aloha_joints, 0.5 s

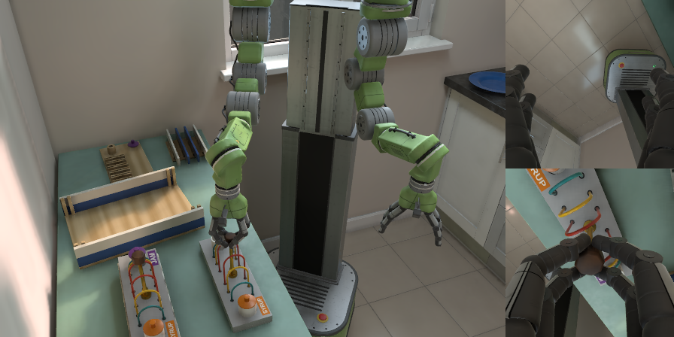R joints -15 21 49 31 136 125 -134, 603 -59 156, 0 1 -100, 26 -97 0, 0, tips 21 -6 145, 18 10 145, -18 9 145, -18 -10 145. L joints 32 -31 67 74 56 -143 114, 371 378 127, 0 0 -100, 0 -100 0, 126, tips 18 74 147, 18 -74 147, -18 -74 147, -18 74 147. Torso joints 839. Base. Camera 1428 335 974, -78 -31 -55, -36 93 -1
[0.558, -0.543, 1.177, 1.291, 0.977, -2.491, 1.989, 1.00, 0.018, 0.074, 0.147, 0.018, -0.074, 0.147, -0.018, -0.074, 0.147, -0.018, 0.074, 0.147, -0.256, 0.371, 0.858, 0.533, 2.376, 2.190, -2.344, 0.00, 0.021, -0.006, 0.145, 0.018, 0.010, 0.145, -0.018, 0.009, 0.145, -0.018, -0.010, 0.145, 0.839, 0.000, 0.000, 0.000]

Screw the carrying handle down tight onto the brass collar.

[0.557, -0.541, 1.177, 1.289, 0.977, -2.491, 1.990, 1.00, 0.018, 0.074, 0.147, 0.018, -0.074, 0.147, -0.018, -0.074, 0.147, -0.018, 0.074, 0.147, -0.256, 0.385, 0.807, 0.572, 2.372, 2.200, -2.084, 0.00, 0.019, 0.001, 0.142, 0.018, -0.003, 0.140, -0.018, -0.002, 0.140, -0.018, 0.004, 0.140, 0.839, 0.000, 0.000, 0.000]
